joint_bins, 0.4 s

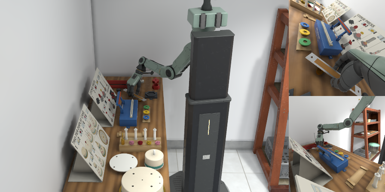R joints -30 32 58 37 -93 -96, 501 399 48, 0 0 -100, -60 80 0, 27, tips 20 33 148, 30 79 150, 8 79 150, -14 52 68. Torso joints 730. Base. Camera -1984 664 1388, 87 -12 -48, -14 -99 0

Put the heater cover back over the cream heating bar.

124 99 191 141 122 173 28 128 128 128 128 128 128 128 128 128 128 128 128 128 128 128 128
